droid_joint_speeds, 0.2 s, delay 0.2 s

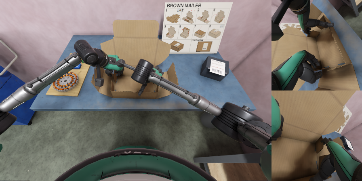R joints 42 23 -60 112 6 -110 87, 448 -62 886, 1 0 -100, 86 -51 1, 96, tips 16 -37 106, 21 132 105, 4 131 108, -13 131 104, -30 124 85. L joints 44 43 -50 114 48 -70 -24, 491 112 915, 32 26 -91, -36 92 14, 19, tips 17 -28 125, 21 -61 125, 3 -62 125, -12 -55 120, -28 -62 110. Torso joints 292. Base. Head 0 52. Camera 107 0 1335, 55 0 -83, 0 -100 0

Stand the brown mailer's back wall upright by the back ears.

[-0.01, 0.01, 0.00, 0.01, 0.00, 0.00, 0.00, 0.00, -0.006, 0.004, 0.001, 0.000, 0.000, 0.000, -0.003, -0.005, 0.001, 0.000, 0.000, 0.000, 0.000, 0.000, 0.000, 0.07, 0.10, 0.39, -0.52, 1.49, -0.27, -0.92, 0.51, -0.003, -0.005, -0.001, 0.000, 0.000, 0.000, -0.002, -0.009, 0.000, -0.003, -0.024, 0.000, 0.004, -0.017, -0.005, 0.000, 0.000, 0.000, 0.00, 0.00, 0.00]
